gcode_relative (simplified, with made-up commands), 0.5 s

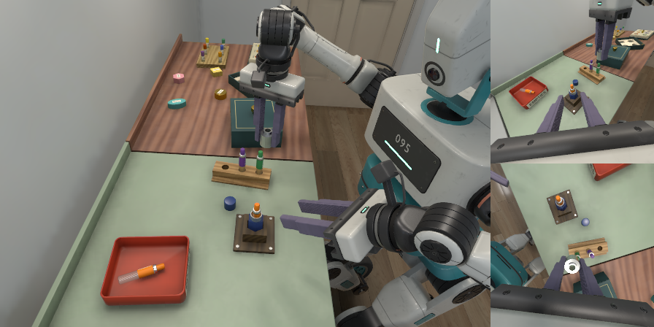R 410 -135 156, -1 0 -100, 69 -72 0, 32. L 430 99 159, 41 -71 -57, -87 -49 0, 42. Base. Camera 646 463 654, -22 -71 -67, -96 27 3

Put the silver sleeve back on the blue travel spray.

T1 G91 G1 X51.4 Y107.3 Z6.9 A0.0 B0.1 C0.9 S23.4
T2 G91 G1 X-0.2 Y-0.2 Z-0.3
